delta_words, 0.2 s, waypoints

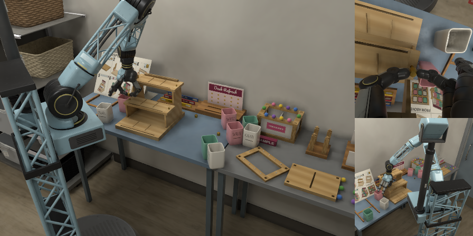R -316 867 1692, -7 100 3, -94 -7 33, 14, tips 0 -21 158, 30 106 170, 0 16 160, -30 106 171. Base. Camera 1020, -2 52 85, 100 3 0

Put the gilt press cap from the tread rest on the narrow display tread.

R right 2 down 14 away 2 close 14t500502499i500500500m500497498r500501499 B500500501
